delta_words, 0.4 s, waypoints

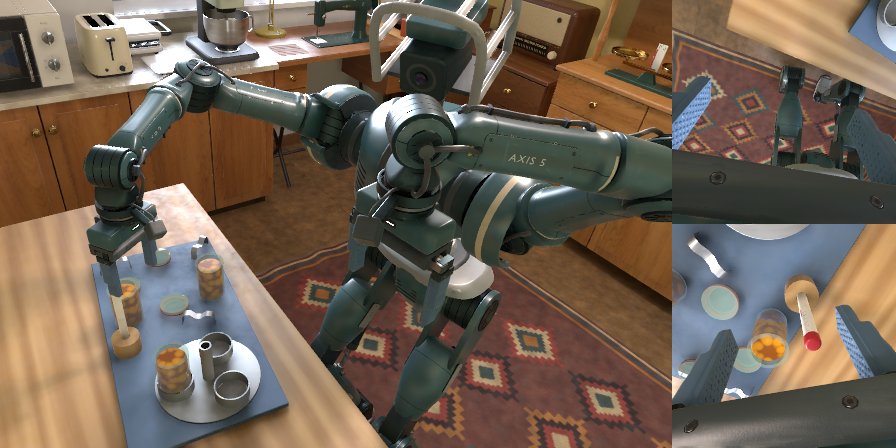R -305 620 682, 0 100 -1, -38 -1 -93, 79. L 100 434 480, 0 100 0, -68 0 73, 110. Base. Camera 818, 4 58 81, 100 -7 0

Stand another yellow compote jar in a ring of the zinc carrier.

R left 50 down 12 away 61 tipaway 0 L right 0 B500500500
